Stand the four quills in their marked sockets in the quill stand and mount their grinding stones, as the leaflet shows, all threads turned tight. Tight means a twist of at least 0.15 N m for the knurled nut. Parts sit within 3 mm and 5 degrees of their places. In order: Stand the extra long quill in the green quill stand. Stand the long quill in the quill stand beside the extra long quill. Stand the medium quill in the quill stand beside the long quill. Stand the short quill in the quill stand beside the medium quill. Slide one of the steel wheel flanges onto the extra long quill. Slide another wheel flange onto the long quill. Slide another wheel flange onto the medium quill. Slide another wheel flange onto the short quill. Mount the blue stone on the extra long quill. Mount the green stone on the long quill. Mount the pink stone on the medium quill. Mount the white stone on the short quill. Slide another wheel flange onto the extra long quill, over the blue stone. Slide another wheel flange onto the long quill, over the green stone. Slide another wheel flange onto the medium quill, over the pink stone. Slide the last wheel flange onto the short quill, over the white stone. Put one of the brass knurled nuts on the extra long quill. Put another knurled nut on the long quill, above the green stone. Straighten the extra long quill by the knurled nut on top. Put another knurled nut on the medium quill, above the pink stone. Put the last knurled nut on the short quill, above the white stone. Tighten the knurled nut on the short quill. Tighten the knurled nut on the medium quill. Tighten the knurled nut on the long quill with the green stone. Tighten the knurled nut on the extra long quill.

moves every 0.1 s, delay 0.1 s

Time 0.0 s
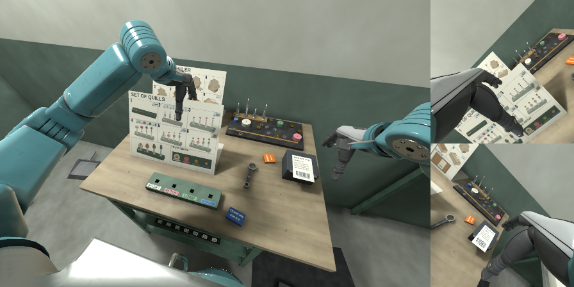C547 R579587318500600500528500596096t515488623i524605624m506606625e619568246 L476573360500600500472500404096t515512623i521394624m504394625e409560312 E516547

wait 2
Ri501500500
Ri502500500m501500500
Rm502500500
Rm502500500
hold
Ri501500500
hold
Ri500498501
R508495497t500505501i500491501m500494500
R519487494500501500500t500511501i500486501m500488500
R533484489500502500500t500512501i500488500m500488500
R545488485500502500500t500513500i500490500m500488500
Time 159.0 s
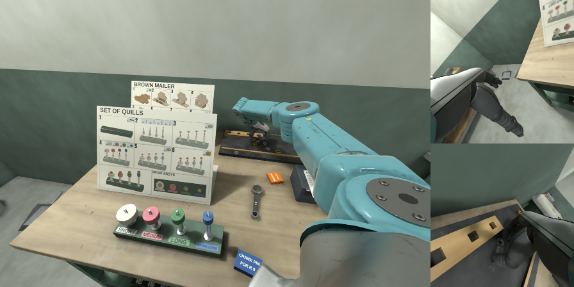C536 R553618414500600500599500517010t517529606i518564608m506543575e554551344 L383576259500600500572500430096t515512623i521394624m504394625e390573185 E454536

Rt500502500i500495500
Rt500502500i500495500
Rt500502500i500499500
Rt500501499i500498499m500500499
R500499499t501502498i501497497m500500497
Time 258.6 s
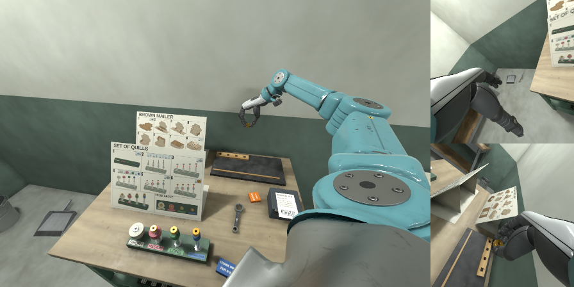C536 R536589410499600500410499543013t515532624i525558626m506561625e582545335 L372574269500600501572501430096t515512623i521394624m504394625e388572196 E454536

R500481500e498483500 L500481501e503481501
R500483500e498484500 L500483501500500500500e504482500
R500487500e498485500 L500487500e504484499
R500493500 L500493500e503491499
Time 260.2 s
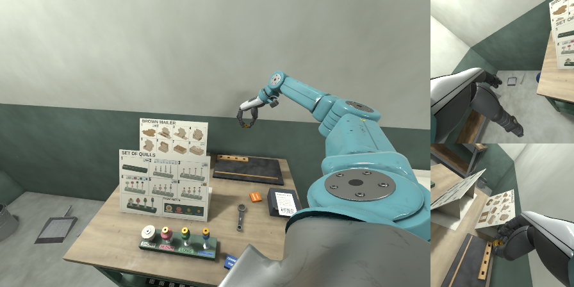C536 R535591411500600500410500543013t515532624i525558626m506561625e580547336 L371576271500600500572500430096t515512623i521394624m504394625e389574197 E454536

Ri497491497 B526556473
B527556473
B526554474
B523549476
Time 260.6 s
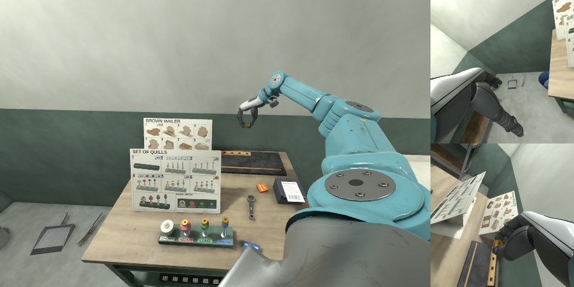C536 R535591412500600500410500543013t515532624i523559626m506561625e580547337 L371577271500600500572500430096t515512623i521394624m504394625e389574197 E454536

B520542479
L502499500 B516534483
B511525488
B506514494
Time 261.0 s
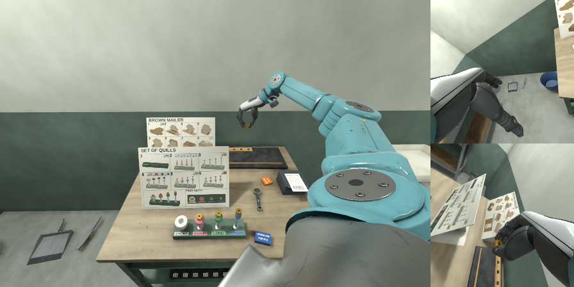C536 R535591412500600500410500543013t515532624i523559626m506561625e580547337 L371577271500600501572500430096t515512623i521394624m504394625e390574197 E454536

hold
hold
hold
hold
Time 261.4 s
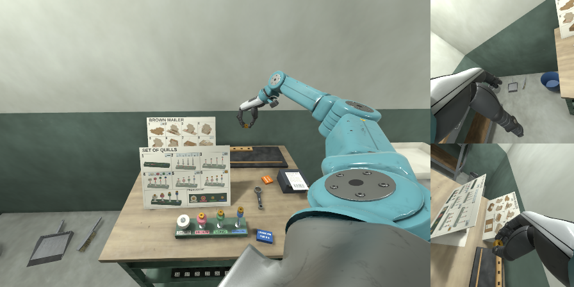C536 R535591411500600500410500543013t515532624i523559626m506561625e579547336 L371576271500600500572500430096t515512623i521394624m504394625e388574197 E454536

hold
hold
hold
R491501490500492500500 L497500485500497500500e495495482
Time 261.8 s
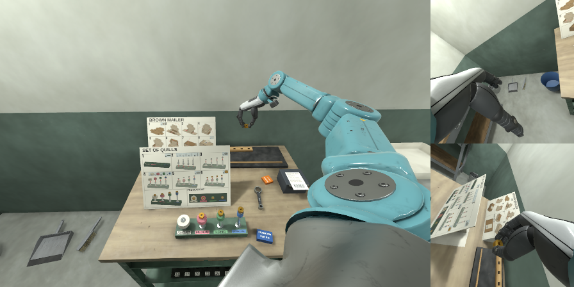C536 R535591411500600500410500543013t515532624i523559626m506561625e580547337 L371576271500600501572500430096t515512623i521394624m504394625e389574197 E454536

R481503479500484500500 L493500468500493500500e491488462
R473511469500480500500 L491500458500491500500e492485454
R469521465500479500500 L492500456500491500500e497490455
R468527464500478500500 L494500456500491500500e500487452
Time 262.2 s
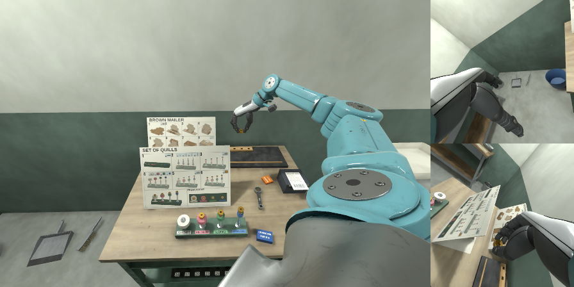C536 R525596400501600501402500518013t515532624i523559626m506561625e581548336 L368577255499600501579501439096t515512623i521394624m504394625e386569180 E454536

R467528465499478500500 L494499456500491499500e503485451
R467528464499478500500 L494499454500491499500
R466528463499478501500 L495500454500491500500
R467527463500478501500 L497500455500491500500
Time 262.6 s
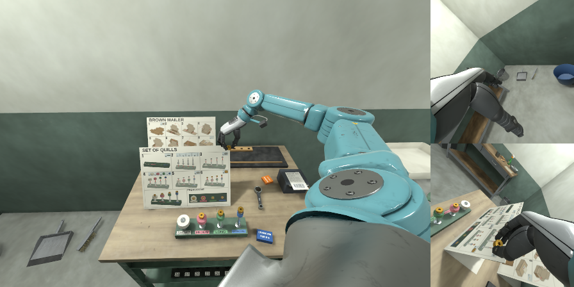C536 R512606386501600500401501489013t515532624i523559626m506561625e579551337 L366576238500600501586501449096t515512623i521394624m504394625e388564164 E454536

R469526465500479500500t501514496i499492497 L498500456499491499500
R474522472500483500500 L498500464499492499500
R480517478499487500500 L499500473500494500500
R484514482499489500500 L499500478500496500500e521435467
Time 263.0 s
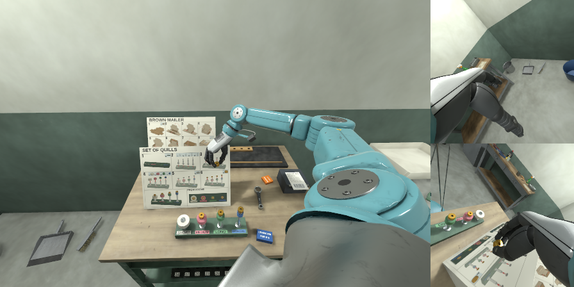C536 R499617372500600500408500460013t514532624i524558625m506561625e572558339 L365576220500600501592501461096t515512623i521394624m504394625e397549140 E454536

R484513482500489500500 L500499478499496500500e526422474
R478518476500485500500 L500499470500494500500e535425479
R471524469500481500500 L501500461500492500500
R467527465500478500500 L500499458501491500500
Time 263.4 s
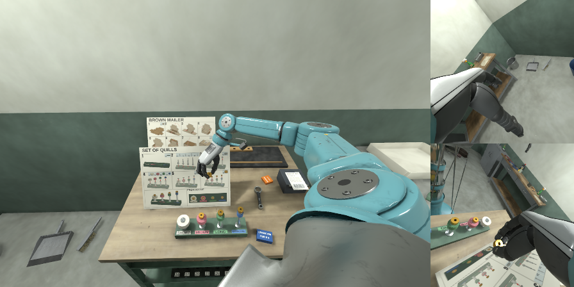C536 R490625362500600500419500441013t514532624i524558625m506561625e565565340 L365577208499600500595501469096t515512623i521394624m504394625e410519130 E454536

R466527463500478500500e466520503 L500500464501492500500
R466527463500478500500e464519501 L500500479
R467528464500478500500e461519498 L500500492
R468528466500478500500
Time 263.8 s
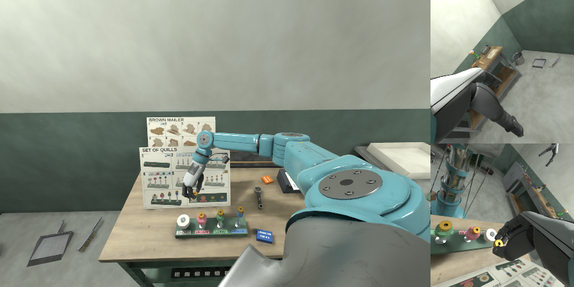C536 R477635348500600500440500420013t514532624i524558625m506561625e553571341 L365576198499600501597501475096t515512623i521394624m504394625e420512127 E454536

R471528468500479500500
R480527477500482500500
R489525487500487500500
R495516494500493500500
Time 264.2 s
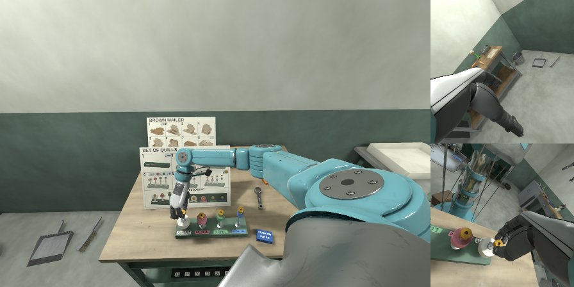C536 R467649336500600500466500406013t514532624i524558625m506561625e534581337 L365577198499600501597501475096t515512623i521394624m504394625e420512127 E454536

R498506498
hold
hold
R501500500
R503501500
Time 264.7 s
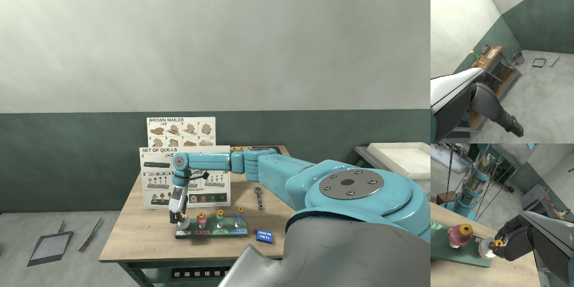C536 R466650335500600500468500405013t514532624i524558625m506561625e533581336 L365577198499600501597501475096t515512623i521394624m504394625e420512127 E454536

R503502499
R502502499
R501503500
R500504500
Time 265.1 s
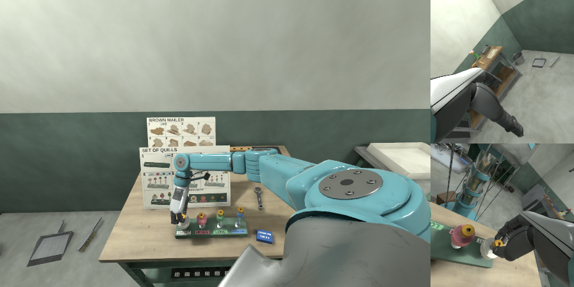C536 R467651335500600500468500405013t514532624i524558625m506561625e534582336 L365577198499600501597501475096t515512623i521394624m504394625e420512127 E454536

R500505500
R500505500
R500503500
hold
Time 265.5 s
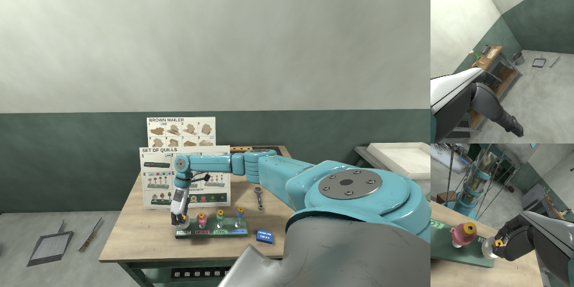C536 R467653335500600500468500405013t514532624i524558625m506561625e533582336 L365577198499600501597501475096t515512623i521394624m504394625e420512127 E454536

hold
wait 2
R500501500500506500500t503517495i498491497m500492497
R500501500500515500500t503518494i498490497m500492496
R500501501500531500500
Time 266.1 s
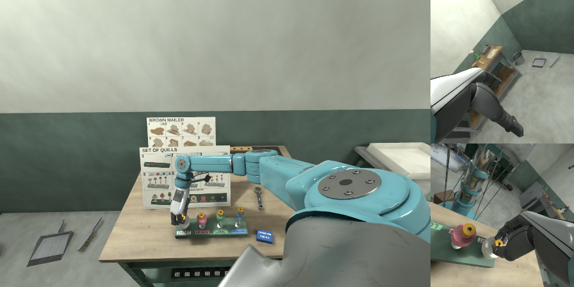C536 R467653335500600500462500407013t514532624i524558625m506561625e534582336 L365577198499600501597501475096t515512623i521394624m504394625e420512127 E454536

R501501501500543500500e542498501
R501501500500537501500
R501501500500524501500
R500501501500517500500
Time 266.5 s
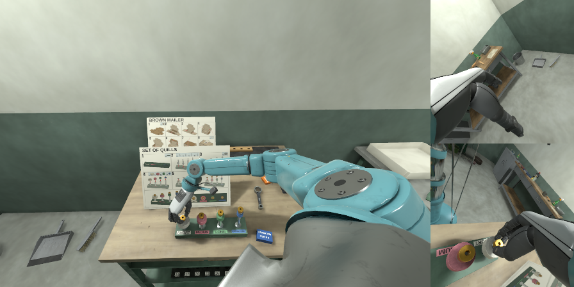C536 R467653335500600500421500439013t514532624i524558626m507561624e549582336 L365576198499600501597501475096t515512623i521394624m504394625e420512127 E454536

R500501501500515500500
R500501500500515500500
R501501501500515500500
R501501500500516500500
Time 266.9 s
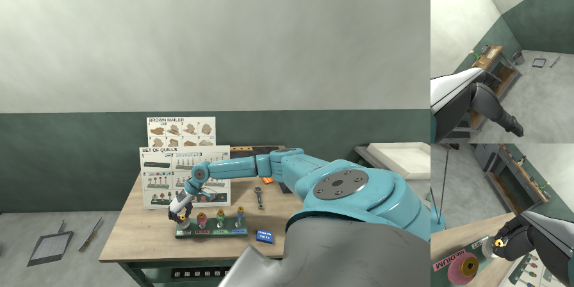C536 R467653335500600500409500458013t514532624i524558626m507561624e553581336 L365576198499600501597501475096t515512623i521394624m504394625e420512127 E454536

R501501499500526500500e516506492
R500502499500537500500e520520481
R500502500500543500500e518528474
R501501500501545500500t505518494
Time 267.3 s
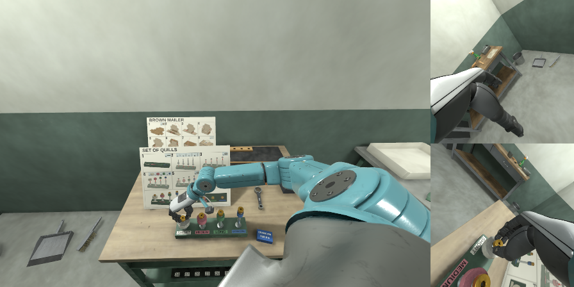C536 R467653335500600499400500505013t514532624i524558626m507561624e560588329 L365576198499600501597501475096t515512623i521394624m504394625e420512127 E454536

R501501501501548499500
R500501501501551500500
R500501501501553500500
R501501501501554500500
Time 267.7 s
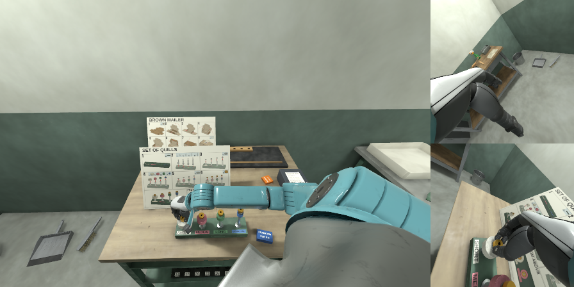C536 R467653335500600499422500563013t515532624i524558626m507561624e560598319 L365576198499600501597501475096t515512623i521394624m504394625e420512127 E454536

R501501501500555499500
R501501500500555499500
R500501499500554499500e448516468
R500501499500554498500
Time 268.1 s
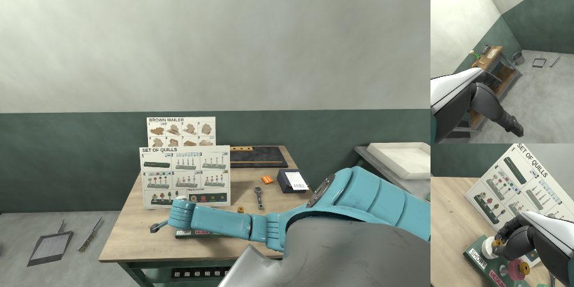C536 R467653336498600499500501600013t515532624i524558626m507561624e540613298 L365576198499600501597501475096t515512623i521394624m504394625e420512127 E454536

R500501500500554498500
R500501499500554499500
R500501499500554499500
R500501499500548499500e445485477
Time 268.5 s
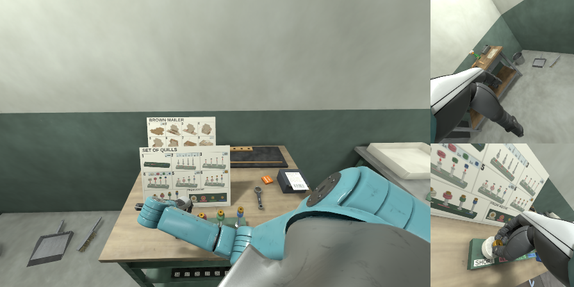C536 R467653336499600500571501570013t515532624i524558626m507561624e517612290 L365577198499600501597501475096t515512623i521394624m504394625e420512127 E454536

R500501498500529499500
hold
hold
hold
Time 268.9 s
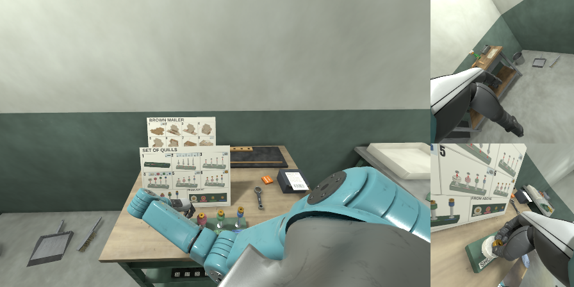C536 R467653335500600500587500550013t515532624i524558626m507561624e508609285 L365577198499600501597501475096t515512623i521394624m504394625e420512127 E454536

hold
R500501500500499500500t502512496i498493497m500495498
R500501500499497500500t500503499i500498499m500499499
R499501499499492500500t500499500i500501500m500501500
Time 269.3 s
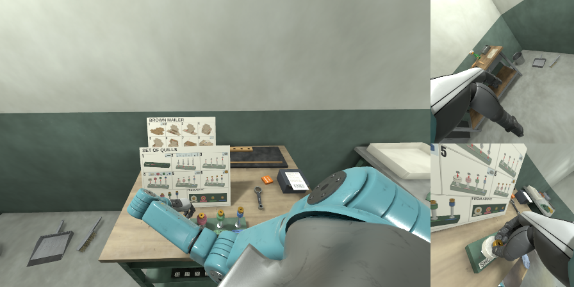C536 R467653335500600500586500551014t515531624i524558626m507561624e508609285 L365577198499600501597501475096t515512623i521394624m504394625e420512127 E454536

R498501499500486499500t500499500i500502500m500502500e515506508
R499500499500471500500t500499500i500502500m500502500e534510521
R500500500500456500500t500498500i500502500m500503500e549511523
R501501499499448500500t500497500i500502500
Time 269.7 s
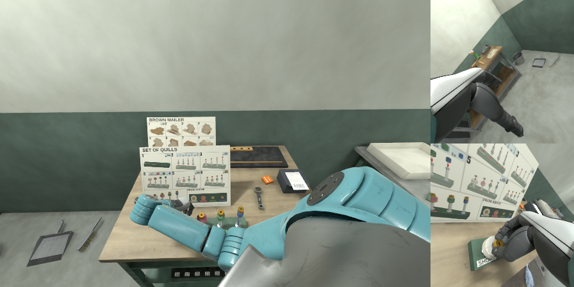C536 R467653335500600500566500575018t515529624i524561626m507563624e515611289 L365576198499600501597501475096t515512623i521394624m504394625e420512127 E454536

R500501499499447500500m500501500
R499500500499447501500t500500499m500499500
R500499500499447501500t500501500i500502500
R500499500500446501500i500503499m500500501
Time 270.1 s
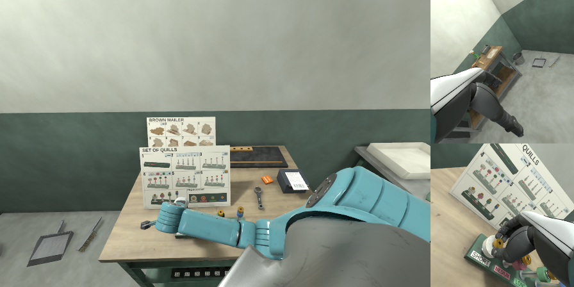C536 R467654335501600500485501599021t515528624i524563626m507564624e543612300 L365576198499600501597501475096t515512623i521394624m504394625e420512127 E454536

R500499500500446501500i500502500
R499499500499447501500
R499499501499447501500
R499498501499446501500
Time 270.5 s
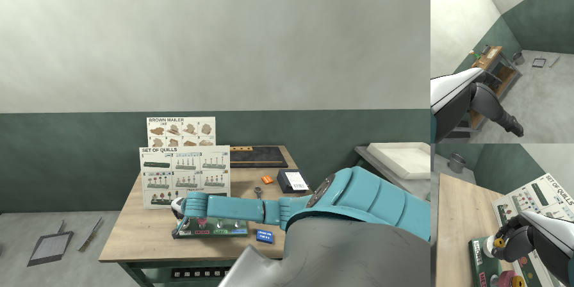C536 R467654334502600500426501567022t515528624i524566626m507565625e556605311 L365576198499600501597501475096t515512623i521394624m504394625e420512127 E454536

R499498501499447501500
R500498502498451501500
R500498503499455501500
R499498503499456502500
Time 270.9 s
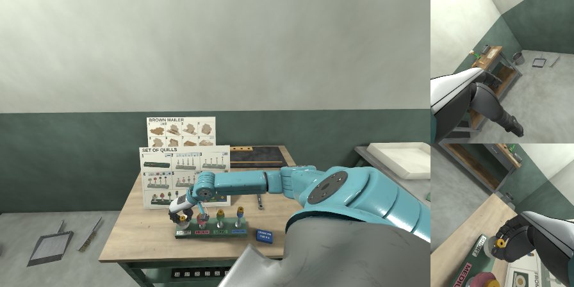C536 R467654334502600500400502491022t515528624i524565626m507565625e559587330 L365576198499600501597501475096t515512623i521394624m504394625e420512127 E454536

R498498502499456501500
R498498501499455501500
R498499500499451501500
R499499500499448501500
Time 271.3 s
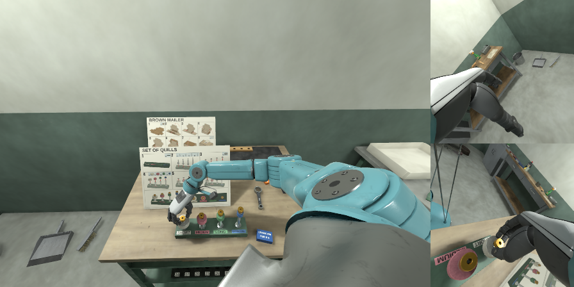C536 R467654335501600500422501438022t515528624i524565626m507565625e551585333 L365576198499600501597501475096t515512623i521394624m504394625e420512127 E454536

R499499500500447500500
R499499500500447500500
R499500500500447500500m500501500
R499500500500447500500e446487494
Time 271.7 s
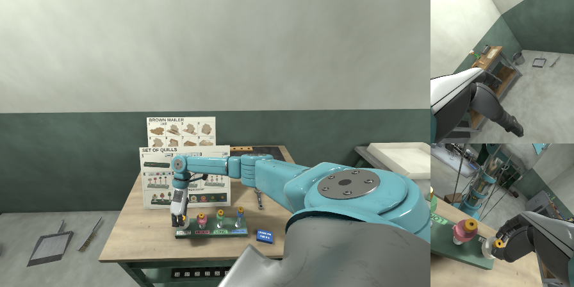C536 R467654335499600499497499400023t515528624i524565626m507565625e524584333 L365576198499600500597501475096t515512623i521394624m504394625e420512127 E454536

R499500500501446499500
R500499501502446499500
R500499500501447500500
R500500500501447500500
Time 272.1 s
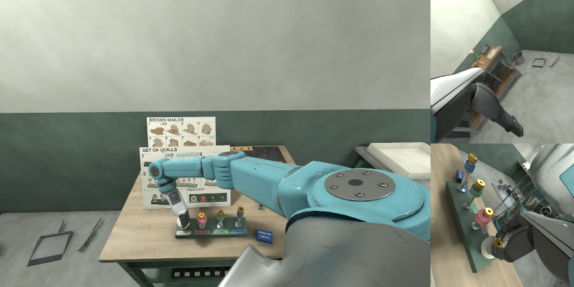C536 R467653335500600499568499427023t515528624i524565626m507566625e508579329 L365576198499600501597501475096t515512623i521394624m504394625e420512127 E454536

R500501501501447500500
R499500501501453500500e492491501
R499500500501473500500
R500500500500491500500
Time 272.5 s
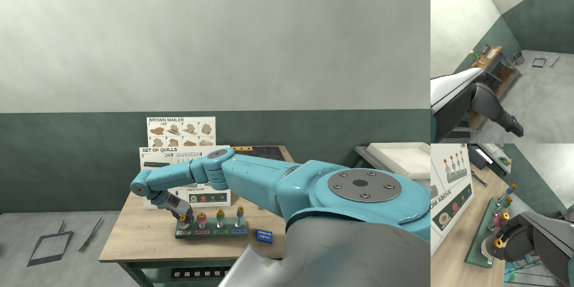C536 R467653335500600499598500479023t515528624i524565626m507566625e504578328 L365576198499600501597501475096t515512623i521394624m504394625e420512127 E454536

hold
hold
hold
R500500500501501500500t500501500i500497500m500499500
Rt500505500i500495500m500495500
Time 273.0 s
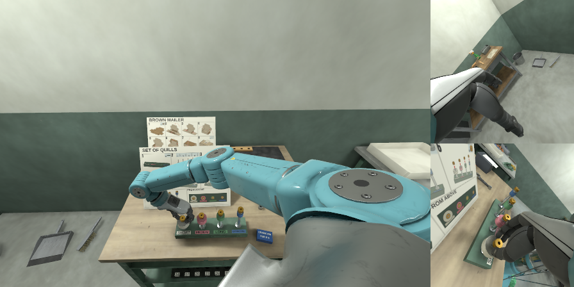C536 R467653335500600499598500481023t515528624i524565626m507566625e504577329 L365576198499600501597501475096t515512623i521394624m504394625e420512127 E454536

R500500500500503500500
R500500500500508500500t500502499i499497499m500499499
R500500500500525500500t500507498i499496498m499498498
R500500500500544500500t501513496i499494498m499495498
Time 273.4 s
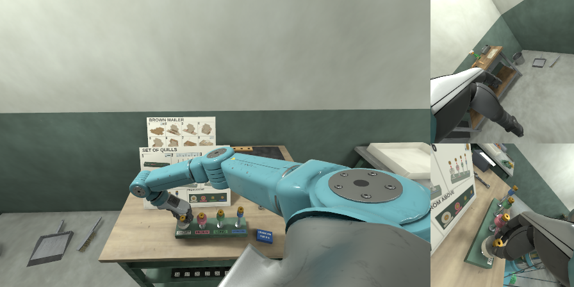C536 R467653335500600500596500472017t515530624i524561626m507563625e504577328 L365576198499600501597501475096t515512623i521394624m504394625e420512127 E454536

R500500500500554500500t502516495i499493497m499493497
R500500500500554500500t503515495i498492497
R500500500500541500500t503515495i498491497m500493497e520502509
R500500500499527500500
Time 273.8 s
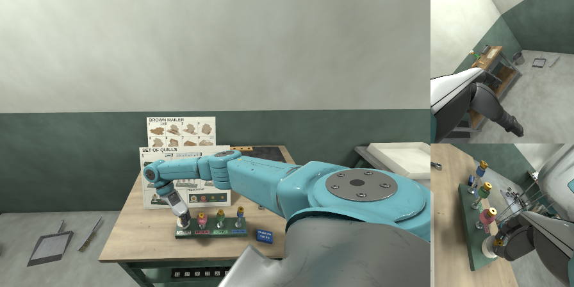C536 R467654335500600500551500414013t514533623i524560625m506561624e511580331 L365576198499600501597501475096t515512623i521394624m504394625e420512126 E454536

R500500500499520500500
R500500500500518500500t503515495
R500500500500518500500
R500500500500521500500
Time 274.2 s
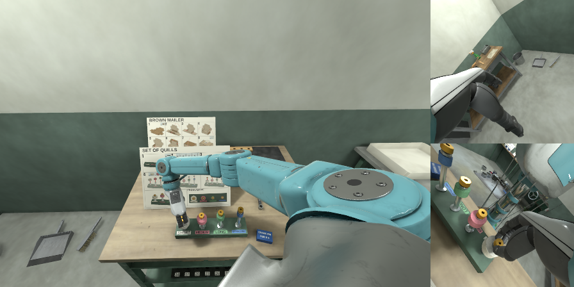C536 R467654335501600500523500403013t514533623i524560625m506561624e517581333 L365577198499600501597501475096t515512623i521394624m504394625e420512127 E454536

R500500499500534500500
R501500499500547500500
R501500500500554500500e557504507
R501500500500556500500
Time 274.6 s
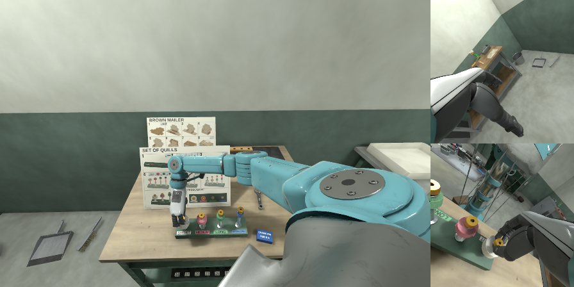C536 R467654335501600500478500402013t515533623i524560625m506561624e529583335 L365577198499600501597501475096t515512623i521394624m504394625e420512127 E454536

R500500500500555500500
R500501500500552500500
R500501499500549501500
R500500498500546501500e530511485
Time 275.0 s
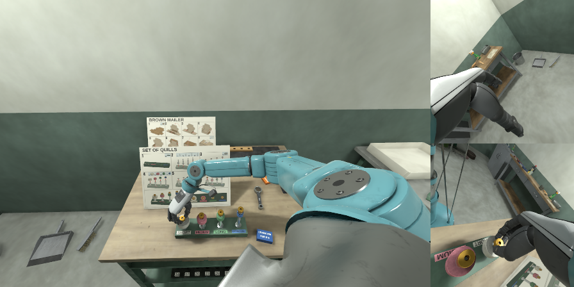C536 R467654335502600500410502456013t515533623i524560625m506561624e554582335 L365576198499600501597501475096t515512623i521394624m504394625e420512127 E454536

R500500498500545501500e524525475
R500500500500546500500
R499500500501546500500
R499500500501549500500
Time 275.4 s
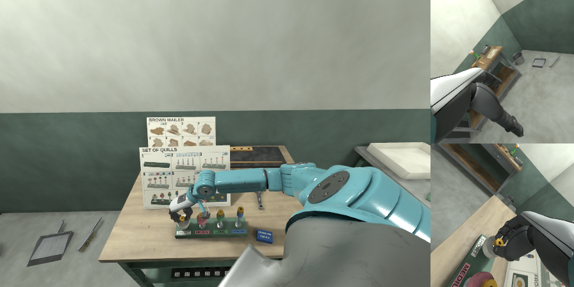C536 R467654335501600499402501520013t514533623i524560625m506561624e561593324 L365576198499600501597501475096t515512623i521394624m504394625e420512127 E454536

R500500501501554500500
R500500501501557499500
R500500501501557499500
R500500500501557499500
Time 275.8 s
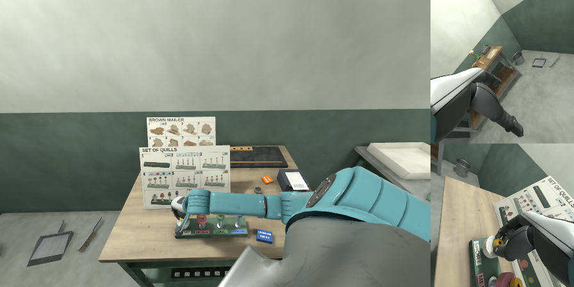C536 R467654335500600499445501583013t514533623i524560625m506561624e552608307 L365576198499600501597501475096t515512623i521394624m504394625e420512127 E454536

R500500499501557499500
R500500499501557498500
R500500499500557498500e439502475
R499500499500557498500
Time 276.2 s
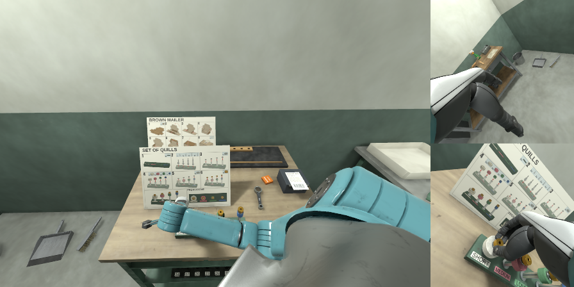C536 R467654335499600499524501597013t514533623i524560625m506561624e529614293 L365576198499600501597501475096t515512623i521394624m504394625e420512127 E454536

R499500499500556499500
R499500498500538499500
R500500497500516498500
hold
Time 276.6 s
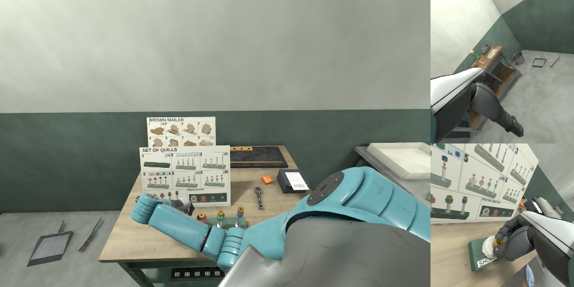C536 R467654335499600500577501564013t514533623i524560625m506561624e514611289 L365577198499600501597501475096t515512623i521394624m504394625e420512127 E454536

hold
hold
hold
hold
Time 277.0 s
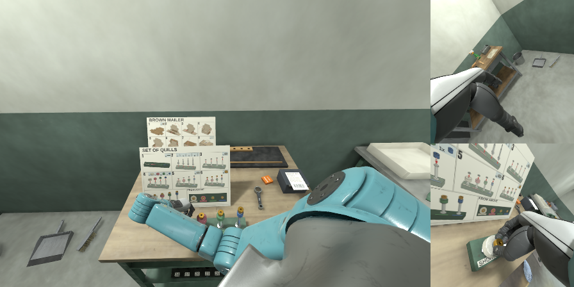C536 R467654335501600500578500562013t514533623i524560625m506561624e513610288 L365577198499600501597501475096t515512623i521394624m504394625e420512127 E454536

R500500499
hold
hold
R500500500500499500500t503513496m500495498
